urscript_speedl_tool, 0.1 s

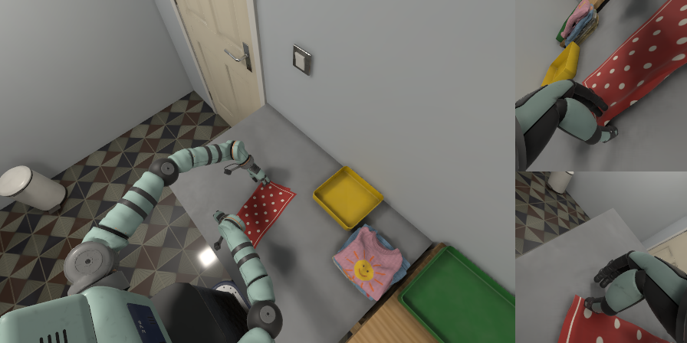R -246 966 286, -1 100 2, -63 -2 77, 27, tips 12 20 104, 18 59 106, 4 59 105. L -95 963 463, 2 100 -1, -87 2 48, 27, tips 12 -19 104, 18 -59 105, 3 -59 105. Base. Camera 983, -10 88 47, 99 11 0

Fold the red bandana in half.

speedl(in_tool([-0.004, 0.029, -0.013, 0.00, 0.00, 0.00]), a=5) # right
rq_move(170) # right
set_thumb([0.000, 0.000, 0.000]) # right
set_index([0.000, 0.000, 0.000]) # right
set_middle([0.000, 0.000, 0.000]) # right
speedl(in_tool([-0.012, 0.019, -0.016, 0.00, 0.00, 0.00]), a=5) # left
rq_move(169) # left
set_thumb([0.000, 0.000, 0.000]) # left
set_index([0.000, 0.000, 0.000]) # left
set_middle([0.000, 0.000, 0.000]) # left
set_base([0.000, 0.000, 0.00])
